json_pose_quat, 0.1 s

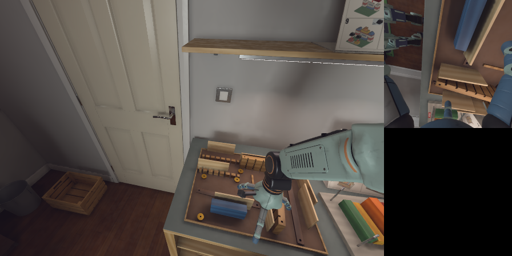R 374 46 991, 0 -1 -100, 96 -26 0, 142, tips 0 -112 126, 89 52 134, -89 51 134. Base. Camera 54 229 1574, 78 18 -60, 22 -98 0
{"arm": {"position": [0.374, 0.046, 0.991], "rotation": [0.003, 0.795, 0.606, -0.004], "gripper": 0.142, "thumb": [0.000, -0.112, 0.126], "index": [0.089, 0.052, 0.134], "middle": [-0.089, 0.051, 0.134]}, "base": [0.000, 0.000, 0.000]}

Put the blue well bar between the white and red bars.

{"arm": {"position": [0.364, 0.096, 0.985], "rotation": [0.001, 0.758, 0.652, -0.002], "thumb": [0.000, -0.111, 0.126], "index": [0.091, 0.053, 0.133], "middle": [-0.090, 0.052, 0.133]}}
